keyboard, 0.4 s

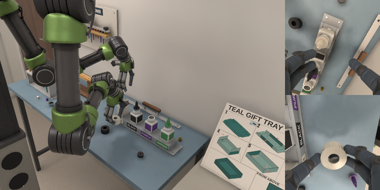R -109 682 943, 0 100 0, -60 0 -80, 36, tips 0 -26 145, 12 27 147, -12 26 147. L -65 600 1121, 3 100 -9, 44 7 89, 57, tips 0 38 146, 12 -36 147, -12 -36 147. Base. Camera 804, 1 50 86, 100 -3 0

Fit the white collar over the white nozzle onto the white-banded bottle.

R> d10 r44 w74 q8 x15 L> a47 f20 w81 k2 q7 l2
